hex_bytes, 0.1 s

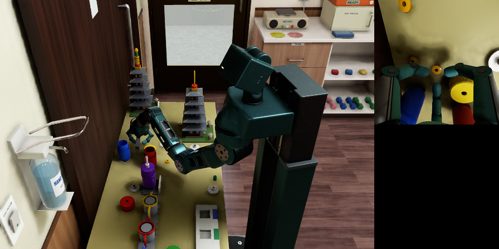R -250 1063 1349, -13 99 8, 85 15 -51, 33, tips 0 -25 137, 21 12 137, -21 12 137. Base. Camera 1808, -1 57 82, 100 1 0

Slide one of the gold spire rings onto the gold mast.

7FE803847800800800D6780081A8007E67F380080D7E7800800800800
